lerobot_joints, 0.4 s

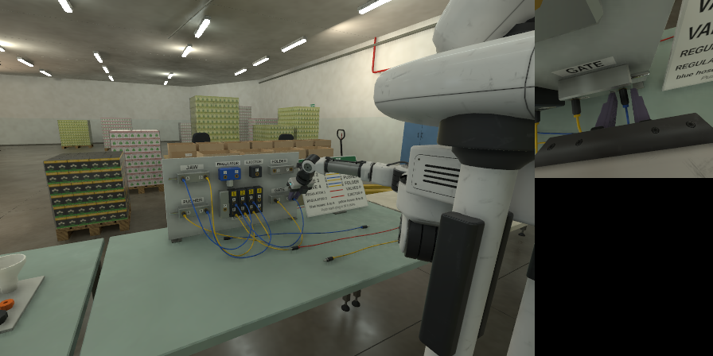R joints 54 95 -89 81 77 -60 33, 947 -132 133, 59 0 -81, 0 -100 -1, 25. Torso joints 606. Base. Camera -26 490 475, 87 -44 -21, -44 -90 1
{"j1.pos": 53.8, "j2.pos": 95.3, "j3.pos": -89.3, "j4.pos": 81.3, "j5.pos": 76.9, "j6.pos": -59.7, "j7.pos": 32.6, "grip.pos": 22, "t1.pos": 606.4, "forward.pos": 0.0, "left.pos": 0.0, "turn_left.pos": 0.0}

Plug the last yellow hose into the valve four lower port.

{"j1.pos": 59.8, "j2.pos": 96.5, "j3.pos": -85.2, "j4.pos": 89.1, "j5.pos": 80.9, "j6.pos": -62.2, "j7.pos": 28.0, "grip.pos": 22, "t1.pos": 606.4, "forward.pos": 0.2, "left.pos": 0.0, "turn_left.pos": 0.0}
